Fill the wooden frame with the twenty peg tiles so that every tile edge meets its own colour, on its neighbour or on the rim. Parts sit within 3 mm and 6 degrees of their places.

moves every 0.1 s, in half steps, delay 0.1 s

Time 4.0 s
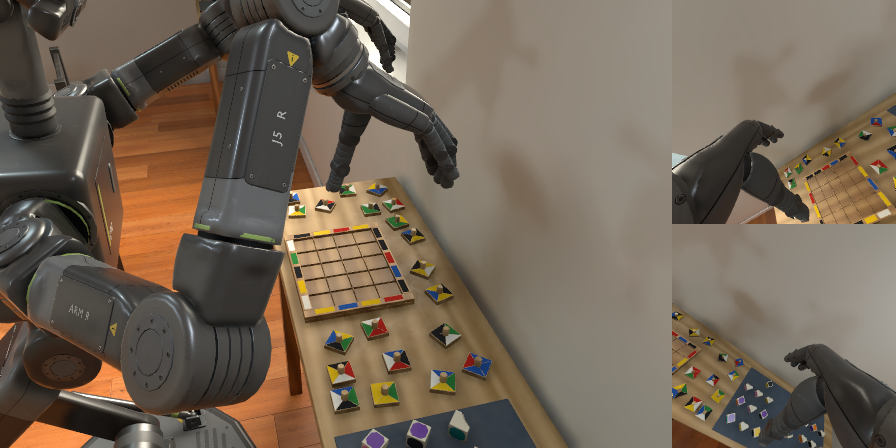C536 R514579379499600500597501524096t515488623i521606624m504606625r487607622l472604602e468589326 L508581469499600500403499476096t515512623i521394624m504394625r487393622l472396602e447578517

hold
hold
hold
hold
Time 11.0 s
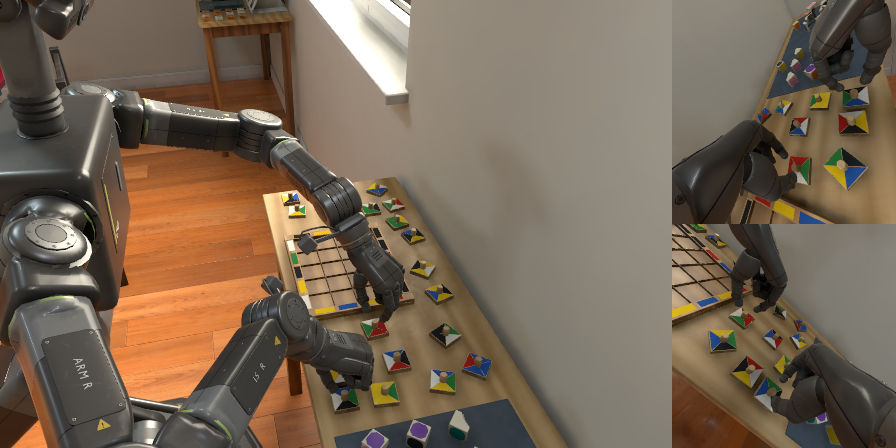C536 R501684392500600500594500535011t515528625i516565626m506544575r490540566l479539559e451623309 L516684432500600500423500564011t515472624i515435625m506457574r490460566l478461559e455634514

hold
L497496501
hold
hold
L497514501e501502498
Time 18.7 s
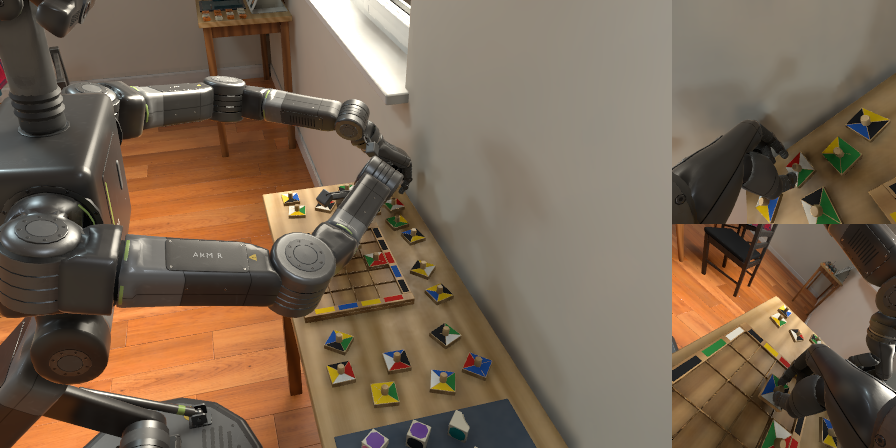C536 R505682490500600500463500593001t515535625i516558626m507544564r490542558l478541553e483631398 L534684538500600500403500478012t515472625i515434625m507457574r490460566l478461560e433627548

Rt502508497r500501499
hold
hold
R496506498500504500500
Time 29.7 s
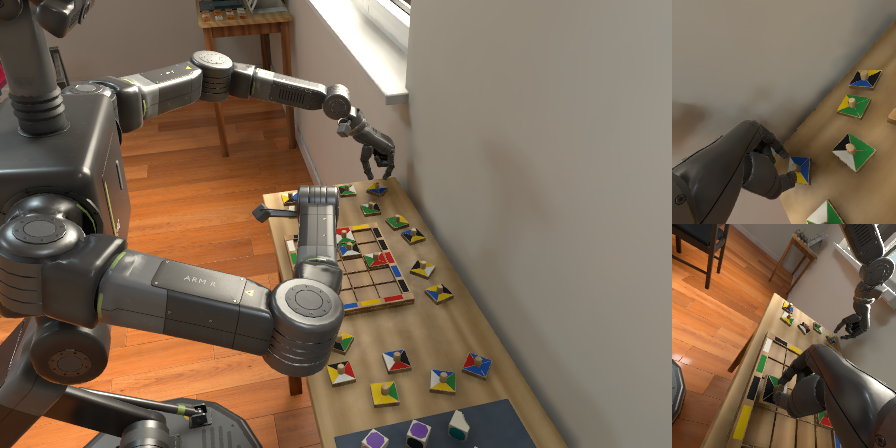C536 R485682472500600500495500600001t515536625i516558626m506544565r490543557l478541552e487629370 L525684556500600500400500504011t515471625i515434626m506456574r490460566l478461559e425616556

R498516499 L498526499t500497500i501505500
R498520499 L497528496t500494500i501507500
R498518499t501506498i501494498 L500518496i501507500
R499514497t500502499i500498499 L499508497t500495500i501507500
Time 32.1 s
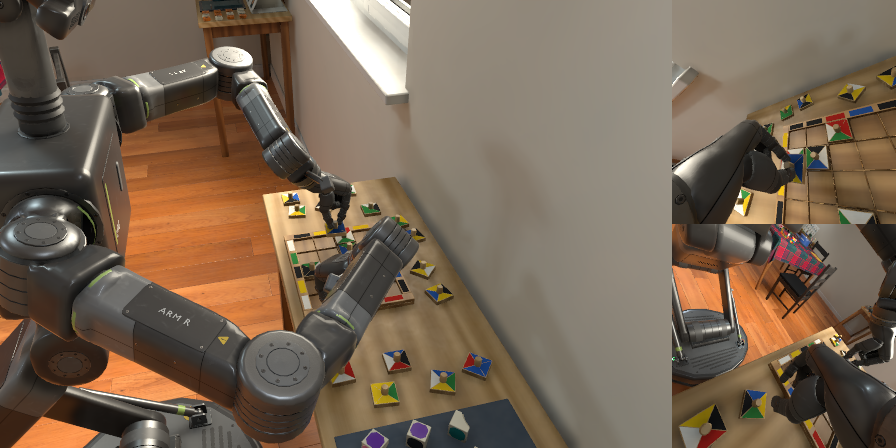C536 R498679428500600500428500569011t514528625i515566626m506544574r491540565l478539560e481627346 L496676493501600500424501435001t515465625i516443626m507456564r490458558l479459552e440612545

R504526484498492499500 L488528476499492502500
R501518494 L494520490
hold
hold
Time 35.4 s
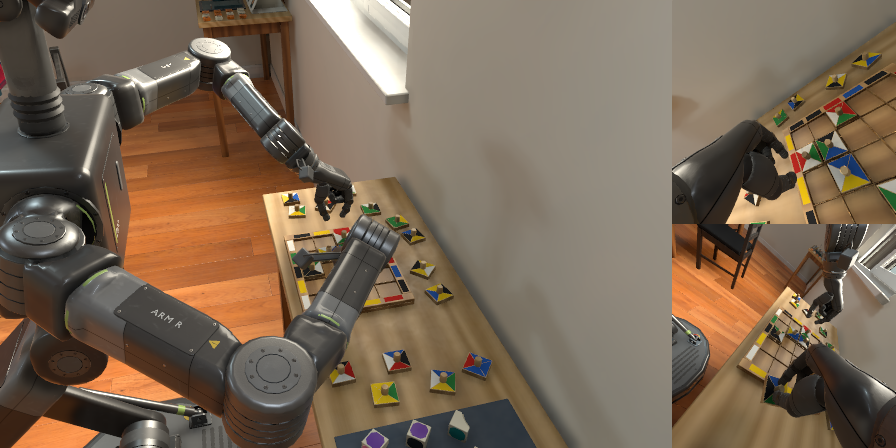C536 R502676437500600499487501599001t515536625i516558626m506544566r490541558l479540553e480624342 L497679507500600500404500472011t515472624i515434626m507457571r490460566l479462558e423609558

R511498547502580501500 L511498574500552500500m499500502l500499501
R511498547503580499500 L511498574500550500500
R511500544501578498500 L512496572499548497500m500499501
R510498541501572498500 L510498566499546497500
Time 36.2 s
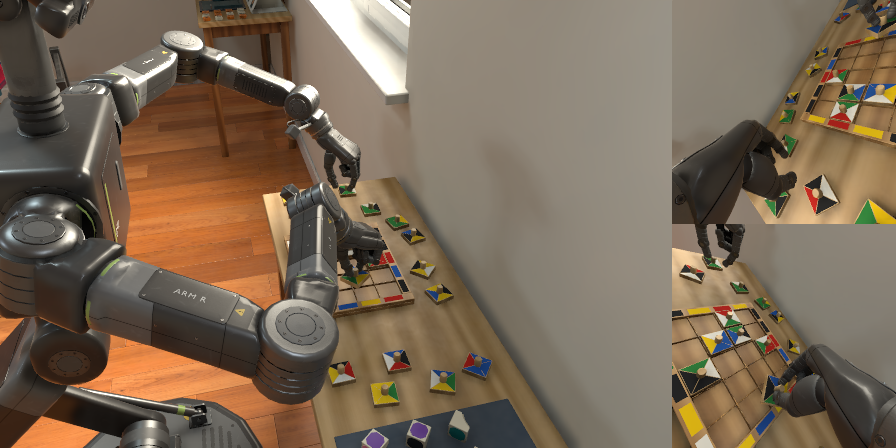C536 R507676456499600500582500558001t515536625i516558626m507544565r490541558l478541553e486628361 L502679538499600500408499539011t515472624i515434626m506456574r490460566l479461560e408608564

R512498538499568497500 L508498561499546497500
R508506532499558497500 L508500549499538497500
R506514523500546500500 L504506539501530498500
R501522514500530500500 L503516524502520501500
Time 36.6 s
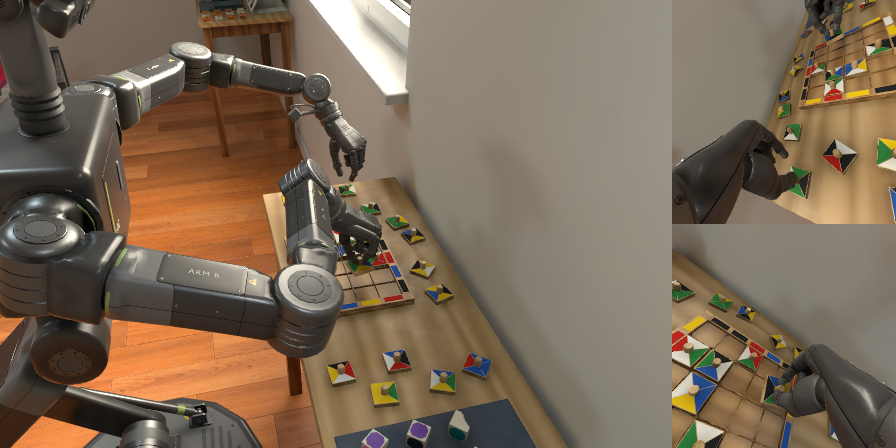C536 R510677464500600500599500513001t515536625i516558626m507544565r490541558l478541553e487631381 L504679551500600499424501565011t515472624i515434626m506456574r490460566l479461560e413614562

R501526507500518500500 L502522513502512501500
R499518502 L500518504
hold
hold
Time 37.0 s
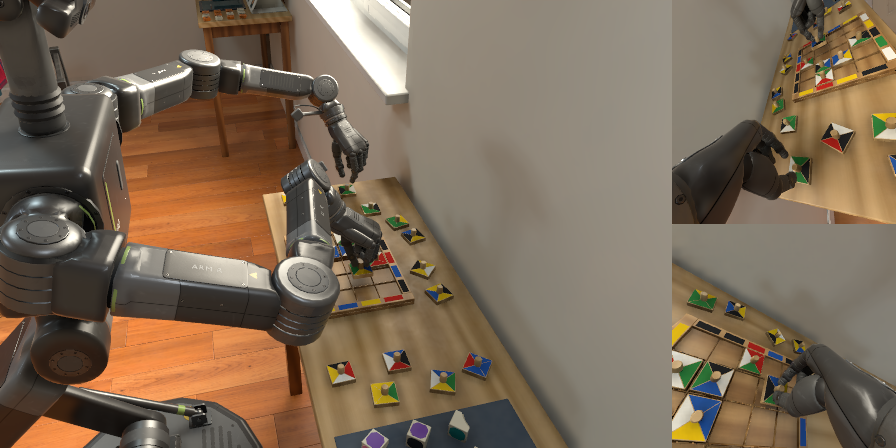C536 R510682466500600500600500497001t515536625i516558626m507544565r490541558l478541553e485634387 L505684555500600500432500573011t515472624i515434626m506456574r490460566l479461560e417617560

hold
hold
R499500497
R500498496 L497496496
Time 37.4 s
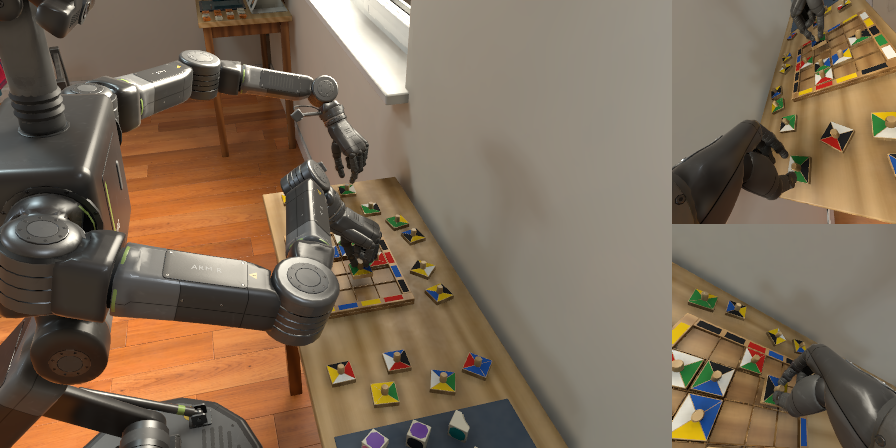C536 R510682467500600500600500497001t515536625i516558626m507544565r490541558l478541553e485634387 L505684555500600500431500573011t515472624i515434626m506456574r490460566l479461560e417617560

R500498496
hold
hold
R498508499e500498504 L499512497500502500500
R498518499500502500500 L499526497t500497500i500503500
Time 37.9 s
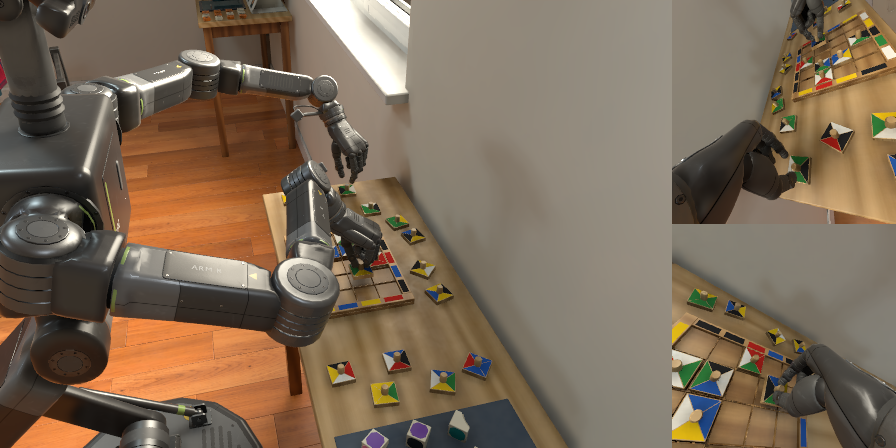C536 R510682466500600500600500497001t515536625i516558626m507544565r490541558l478541553e485634387 L504684555500600500431500573011t515472624i515434626m506456574r490460566l479461560e417617560

R498522499 L499528497t500495500i500506500
R498520499t501507498i501493498 L499518497t500495500
R498512499t500502499i500498499 L500508496t500495500i500506500
Rt500499500i500501500 Lt500496500i501506500
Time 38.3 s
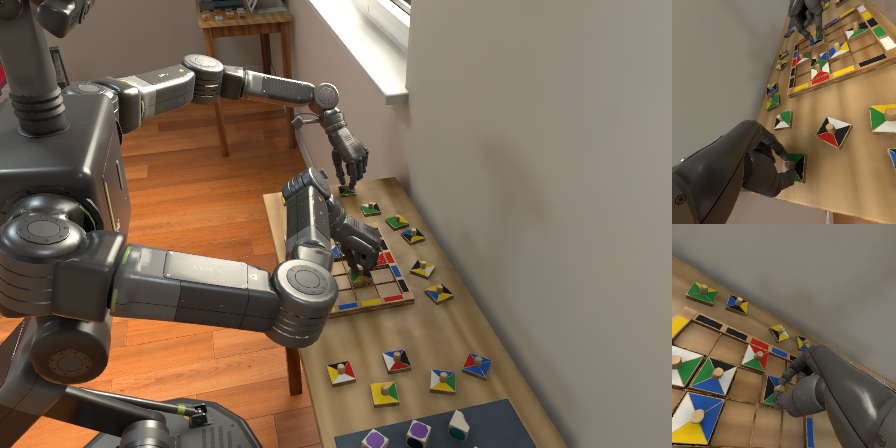C536 R510687466500600500600500497001t515536625i516558626m507544565r490541558l478541553e484635387 L505689555500600500432500573005t515467624i515439626m506456574r490460566l479461560e418620559

R497500496t500499500i500501500 Lt500498500i501506500
R499498497t500498500i500502500 L496496498t501496499i501504499
R499488497t500498500i499502500 L496488498t501492497i501508497m500500497r500500497l500500498
R499476497500498500500t500494500i499505500m500500502r500500501l500500501 L497476496500498500500i501507497
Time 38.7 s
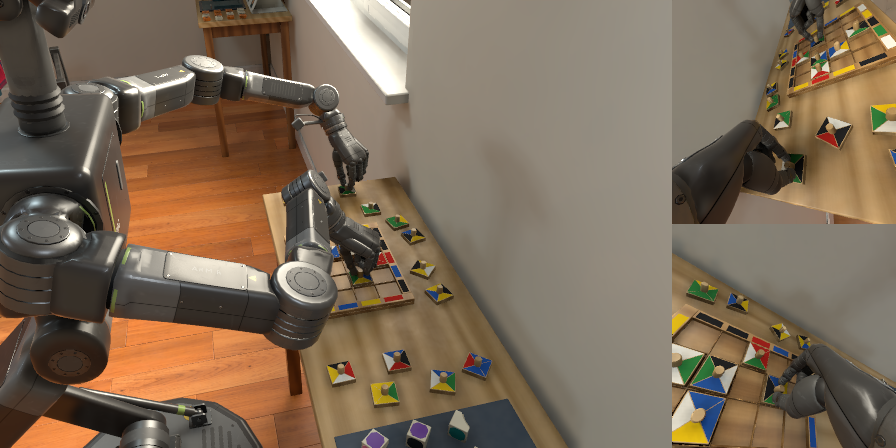C536 R510687466500600500600500497003t515534625i516560626m507544565r490541558l478541553e484636387 L505689554500600500432500573002t515466625i516442627m506456574r490460566l479461560e418620559

R499462486501494498500i499505500m500501503r500499504 L500460484500492500500t500490497i501509497m500500497r500500497l501500497
R501456469501488498500m500500504l501497503 L501452469500482500500m500500497r500500497
R504464446500476500500m500500504l501498503 L500454445500468500500t501491498m500500497l501499498
R505480430499468502500r500500502l501499503e506478408 L502458424500456500500m500500497r500500497l500500498e471456516
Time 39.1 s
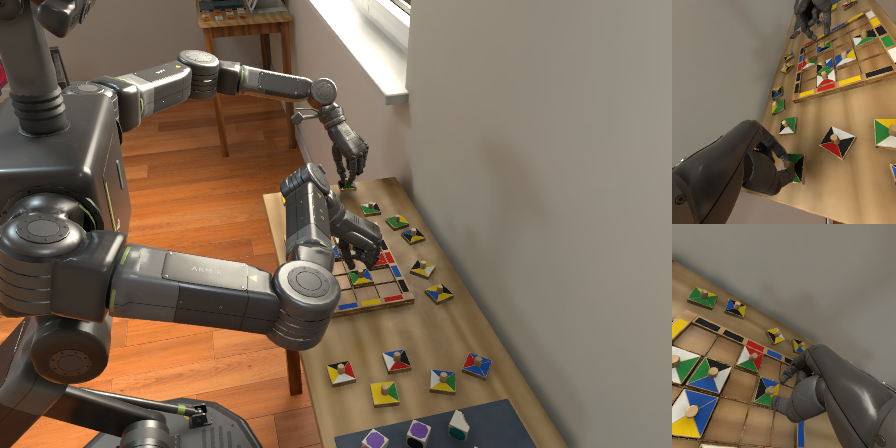C536 R511681464501600500600499501012t515528625i515565626m507545568r490540561l478540554e486633383 L505683552500600500428500569001t515465624i516442626m506456570r490460562l479461557e415616561

R506492424500466500500m500500502r500500502e499482400 L501470417500452500500e484450509
R507496427500468500500m500500502r500500502l500500502e492486405 L501480421500454500500m500500497r499499498l500500498e497456501
R505500430500468500500r500500502l500500502e485490408 L501490426500456500500
R506500433500468500500m499500502r500500502e480486410 L501494426498456499500e517480493
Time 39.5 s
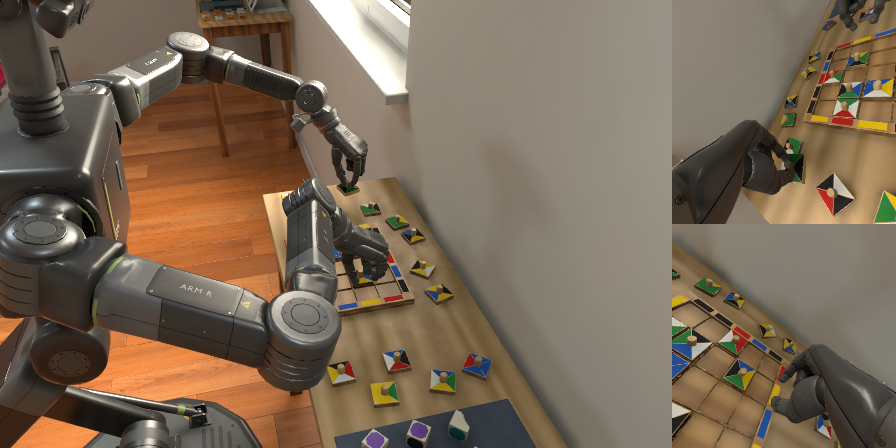C536 R512678449500600500597500524012t515528625i515566626m507544571r490540564l479539557e486630363 L505677536500600501410499543001t515465624i516442626m506456567r490460559l479460554e411607563

R506498433502468501500r500500502l500500501 L501496426498456499500m500500498r500499499l500499499e524500490
R505496430502468501500m500500502 L501498426500454500500e529518488
R507498418500464500500 L502498415500446500500e544530481
R508500404499458502500 L503498400500436500500
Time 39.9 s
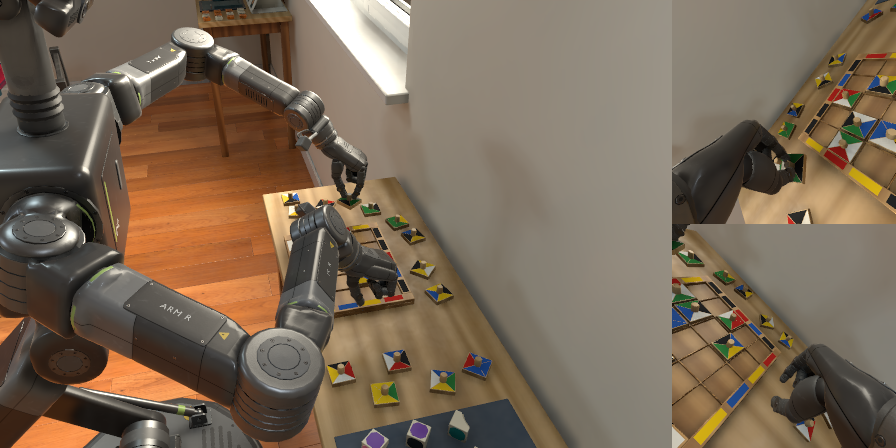C536 R514678435500600500589500546012t515528625i515566626m506544573r490540566l478539559e480626344 L506676521500600500401500512001t515465624i516442626m506456565r490458558l478459553e416606561

R511498395499452502500 L506494387501430498500
R509500394500450500500 L506494387501430498500
R511498399501454498500 L504496394500434500500e606512411
R508496409500458500500 L502498402500440500500e596510404
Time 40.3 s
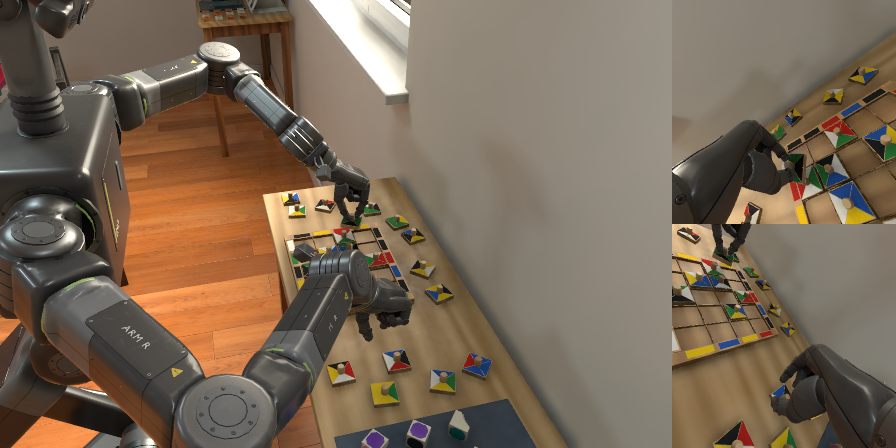C536 R516679414500600500568500573012t515528625i515566626m507544574r490540566l478539559e469621324 L507676499500600500406500465001t515465624i516442626m506456564r490458558l478459553e434611550

R506500424500464500500 L500504419500450500500e577514410
R504506441500470500500 L500514436500458500500e560508421
R502518462500478500500 L500522462500472500500e537512443
R500524479500486500500 L499528477500484500500e522514462
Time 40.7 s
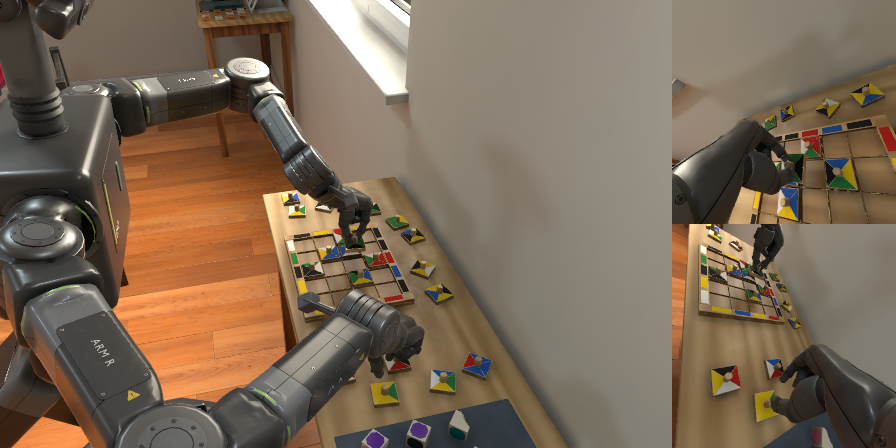C536 R518680397500600500547500588012t515528625i515566626m507544574r490540566l478539559e460618315 L508678480500600500426500433001t515465624i516442626m506456564r490458558l478459553e451613532

R498520490 L498522490500492500500
L496510498
hold
hold
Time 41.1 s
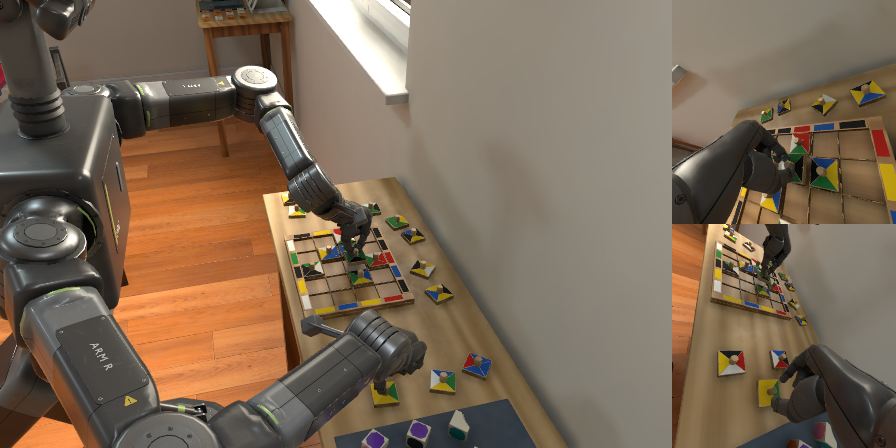C536 R518684394500600501542500591012t515528625i515566626m507544574r490540566l478539559e459619315 L508682477500600500431500427001t515465624i516442626m506456564r490458558l478459553e454615527

hold
hold
R496498503 L499498502
R497498505 L498498504
hold
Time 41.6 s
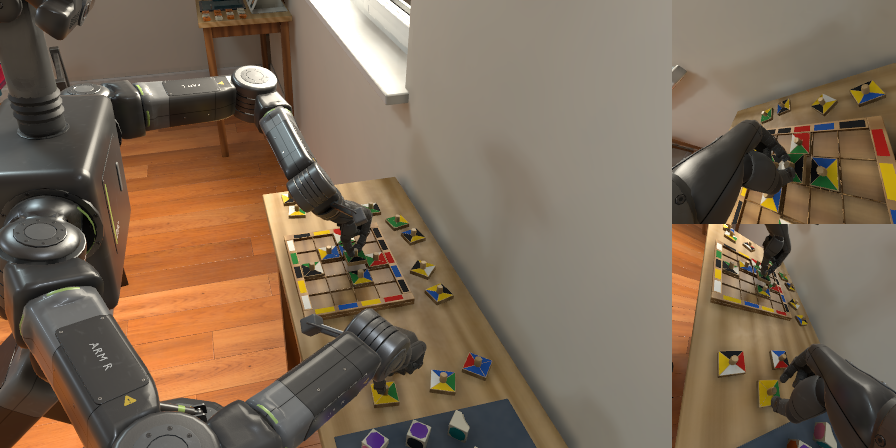C536 R518684394500600500542500591012t515528625i515566626m507544574r490540566l478539559e459619315 L508682477500600500431500428001t515465624i516442626m506456564r490458558l478459553e453615527

hold
hold
R497512501 L498508504500504500500
R497526501t500505499i501495499 L500518504500508500500
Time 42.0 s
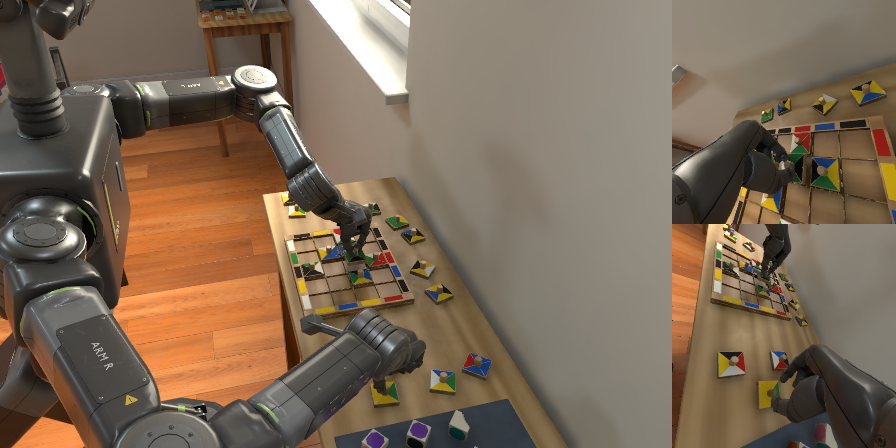C536 R518684394500600500542500591012t515528625i515566626m507544574r490540566l478539559e460619315 L508682477500600500431500428001t515465624i516442626m506456564r490458558l478459553e453615527

R497528501t500507500i501493500 L498522504
R499518502t500506500 L499520502t501494498i501507498
R499508502t500505500i500495500 L497514501t500498499i500502499
R497502501t500506500i501493500 L497506501t500501500i500499500
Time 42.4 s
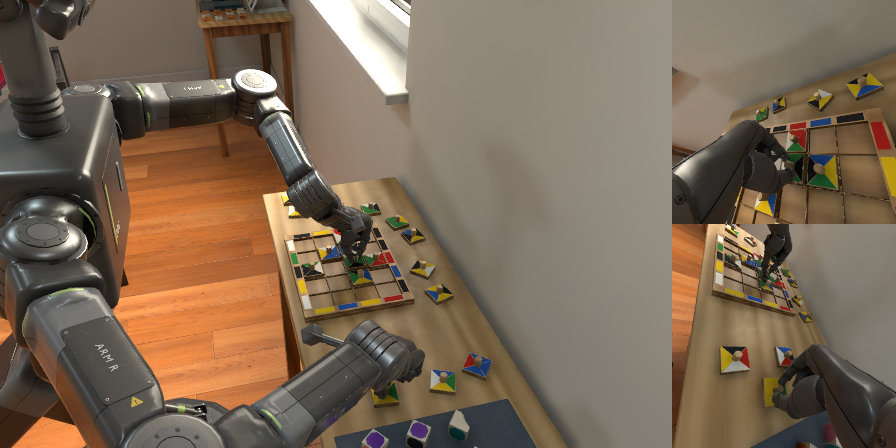C536 R518689394500600500542500591003t515534625i516560626m507544574r490540566l478539559e460621315 L508687478500600500429500430001t515465624i516442626m506456564r490458558l478459553e453618527

Rt500502499i500496499 Lt500501500
R497496501t500506497i501493497m500500499r500500498l501500499 L499496502t500502500i500498500
R497488501t501508497i501491496m500500497r500500497l501500497 L499488502t500502500i500498500
R497476505500498500500t501510497r500500497 L499476502t500505500i499494500m500500502r500500501l500500501
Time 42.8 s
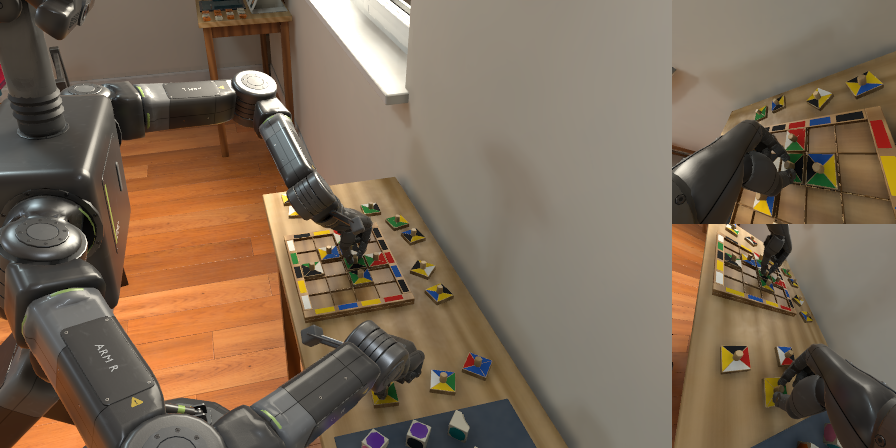C536 R518689394500600500542500591001t515535624i516558626m507544573r490540565l479539559e460621315 L508687478500600500429500430004t515467625i516440626m506456564r490458558l478459553e453618527

R493462517t501509498i501492498m500500497r500500497l501500497 L505462507r500501504l501502503
R489452533m500500497r500500497 L513456514500498500500m500501507r500501504
R482452559498498499500m500500497r500500497l500501498e525484520 L526466523500494500500r500500504l501501503
R479460582498496499500e539488534 L538482531500492500500i500500499m500499504r500499503l500500502
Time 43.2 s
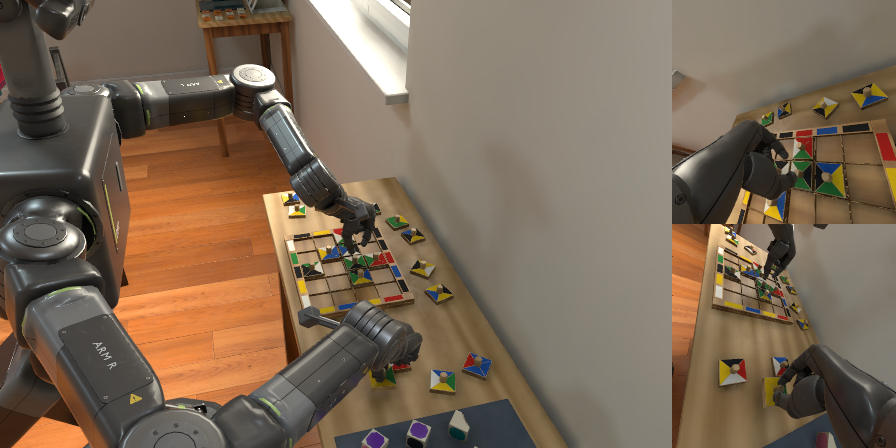C536 R517681399500600500541500591001t515535624i516558626m507544569r490540561l479539555e461620316 L510680479500600500429500429011t515472625i515434626m506457569r490459562l479461556e453615528

R473470601500494500500m500500497r500501498l500501498e549496549 L549494540498490499500m500500502r500500502l500500502
R468482612500494500500 L553498544498488499500m500500502r500500502l500500502
R465488617500494500500 L555498545500488500500m500500502e506496489
R464494619m500500498r500501498l500501499 L557498546500488500500m500500502r500500502l500500501e508496484
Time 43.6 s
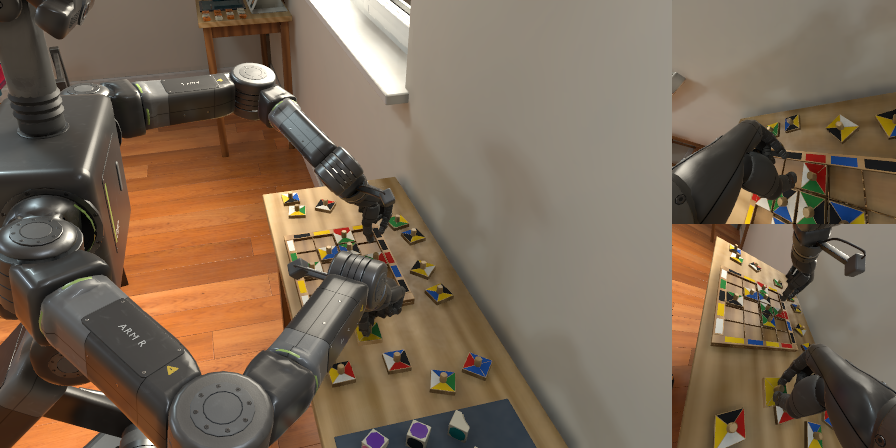C536 R511677420500600500537500593001t515535625i516558626m507544566r490541559l479540553e470618325 L521679488500600500435500424011t515472625i515435625m507457573r490459564l479461558e453614528

R467496618500496500500 L557496546501490498500r500501501l500500501e509500482
R467498618500494500500 L555498545501490498500r500501501e512504477
R468498612500494500500 L552498543501488498500
R469500601501496498500 L549498540501490498500
